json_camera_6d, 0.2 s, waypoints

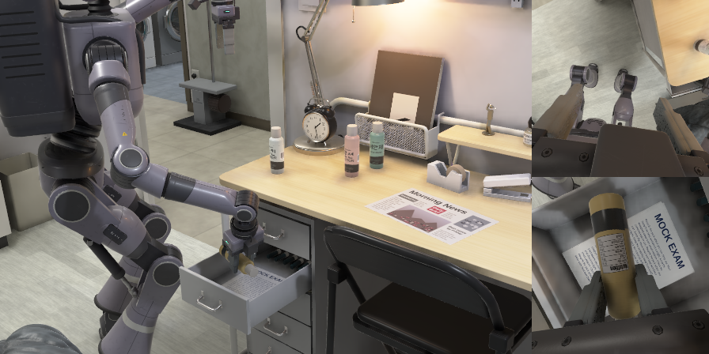R -63 225 1695, -7 75 66, 84 -32 45, 38. L -119 -381 1901, 4 93 38, 28 35 -89, 94. Camera 944, -4 -93 -38
{"right": {"position": [-0.063, 0.225, 1.695], "rotation": [-0.543, -0.585, 0.602, 0.837, -0.318, 0.446], "gripper": 0.038}, "left": {"position": [-0.119, -0.381, 1.901], "rotation": [0.959, -0.142, 0.247, 0.282, 0.351, -0.893], "gripper": 0.094}}

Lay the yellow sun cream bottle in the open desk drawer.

{"right": {"position": [-0.063, 0.233, 1.698], "rotation": [-0.551, -0.576, 0.604, 0.832, -0.326, 0.448], "gripper": 0.033}, "left": {"position": [-0.119, -0.381, 1.901], "rotation": [0.959, -0.141, 0.247, 0.281, 0.351, -0.893], "gripper": 0.094}}
